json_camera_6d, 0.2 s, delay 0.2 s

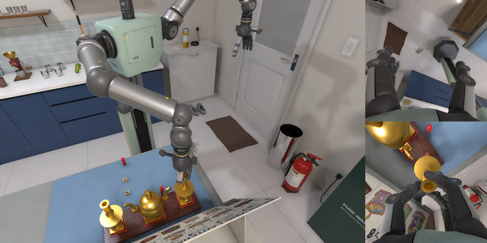R 2 229 791, 3 78 63, 27 -61 74, 26, tips 0 -17 144, 23 5 145, 0 26 147, -23 4 145. L 349 -423 1125, 3 78 63, -68 47 -55, 126, tips 0 76 145, 23 -74 147, 0 -74 147, -23 -74 147. Base. Camera 906, -3 -78 -63
{"right": {"position": [0.002, 0.229, 0.791], "rotation": [-0.962, -0.149, 0.229, 0.272, -0.614, 0.742], "gripper": 0.026, "thumb": [0.000, -0.017, 0.144], "index": [0.023, 0.005, 0.145], "middle": [0.000, 0.026, 0.147], "ring": [-0.023, 0.004, 0.145]}, "left": {"position": [0.349, -0.423, 1.125], "rotation": [0.730, 0.412, -0.545, -0.683, 0.475, -0.555], "gripper": 0.126, "thumb": [0.000, 0.076, 0.145], "index": [0.023, -0.074, 0.147], "middle": [0.000, -0.074, 0.147], "ring": [-0.023, -0.074, 0.147]}, "base": [0.000, 0.000, 0.000]}

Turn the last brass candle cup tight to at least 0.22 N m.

{"right": {"position": [-0.001, 0.228, 0.793], "rotation": [-0.413, -0.566, 0.714, 0.910, -0.282, 0.302], "gripper": 0.011, "thumb": [0.000, -0.009, 0.141], "index": [0.023, 0.003, 0.144], "middle": [0.000, 0.018, 0.145], "ring": [-0.023, 0.002, 0.144]}, "left": {"position": [0.349, -0.424, 1.125], "rotation": [0.730, 0.412, -0.546, -0.683, 0.476, -0.554], "gripper": 0.126, "thumb": [0.000, 0.076, 0.145], "index": [0.023, -0.074, 0.147], "middle": [0.000, -0.074, 0.147], "ring": [-0.023, -0.074, 0.147]}, "base": [0.000, 0.000, 0.000]}
